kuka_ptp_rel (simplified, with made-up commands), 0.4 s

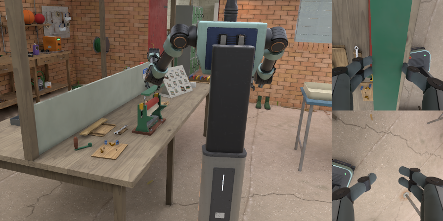R joints 39 4 71 -10 -102 56, 637 -319 319, 13 -22 -97, 47 -84 26, 42, tips 0 -30 145, 12 29 146, -12 28 146. L joints 29 25 82 24 -112 72, 543 408 308, -1 0 -100, -24 -97 0, 49, tips 0 33 145, 12 -33 146, -12 -34 146. Torso joints 942. Base. Camera -1480 238 800, 95 4 -31, 5 -100 3

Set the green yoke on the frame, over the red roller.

R: PTP_REL {A1 -0.17, A2 -0.10, A3 0.44, A4 -0.13, A5 -0.22, A6 -0.01}
R: GRIP(42.2)
L: PTP_REL {A1 6.76, A2 -5.58, A3 -10.92, A4 -6.86, A5 4.12, A6 -3.45}
L: GRIP(34.7)
